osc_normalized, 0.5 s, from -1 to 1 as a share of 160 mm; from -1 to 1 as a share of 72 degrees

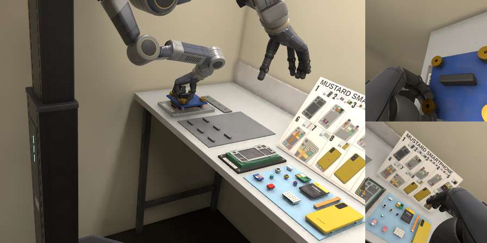R 355 -417 381, 0 0 -100, 100 0 0, 96, tips 15 -12 123, 21 106 124, 4 106 125, -13 107 122, -28 104 102. L 463 169 63, 0 0 -100, 55 -84 0, 17, tips 15 -31 124, 23 -63 125, 6 -63 125, -10 -43 56, -22 -42 51. Base. Camera -397 -1120 679, 51 75 -42, 85 -51 10

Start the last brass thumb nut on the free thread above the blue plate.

[-0.003, -0.001, 0.000, 0.000, 0.000, 0.000, -1.00, 0.000, 0.000, 0.000, 0.000, 0.000, 0.000, 0.000, 0.000, 0.000, 0.000, 0.000, 0.000, 0.000, 0.000, 0.000, -0.006, 0.001, -0.004, -0.004, 0.003, -0.760, 0.95, 0.000, 0.000, 0.000, 0.000, 0.000, 0.000, 0.000, 0.000, 0.000, 0.000, 0.000, 0.000, 0.000, 0.000, 0.000, 0.000, 0.000, 0.000]
